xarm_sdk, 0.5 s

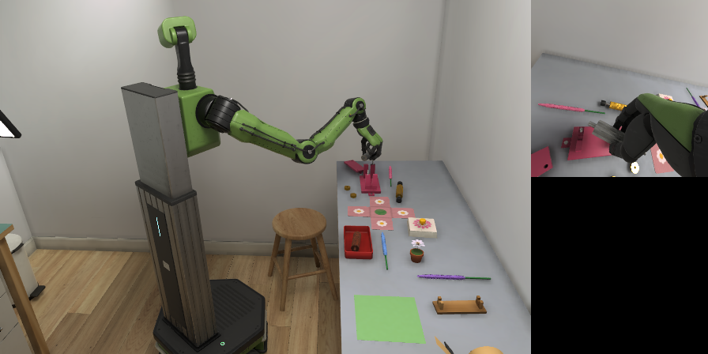R 616 -414 153, 7 27 -96, 16 -95 -26, 19, tips 16 28 124, 24 63 125, 6 62 126, -11 43 56. Base. Camera -808 -1340 872, 60 67 -43, 72 -69 -6
arm.set_servo_cartesian([616.1, -414.4, 152.6, -165.0, -6.6, 8.0])
arm.set_gripper_position(168)
arm.move_thumb(15.7, 28.2, 124.1)
arm.move_index(23.8, 62.8, 125.1)
arm.move_middle(6.2, 61.7, 125.6)
arm.move_ring(-10.8, 43.4, 55.9)
base.move(0.0, 0.0, 0.0)

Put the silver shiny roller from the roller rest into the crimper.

arm.set_servo_cartesian([615.8, -416.0, 153.4, -165.0, -6.7, 8.0])
arm.set_gripper_position(34)
arm.move_thumb(17.9, 61.3, 111.0)
arm.move_index(20.9, 47.0, 119.2)
arm.move_middle(4.7, 45.0, 117.3)
arm.move_ring(-10.8, 43.5, 55.9)
base.move(0.8, 0.0, 0.6)
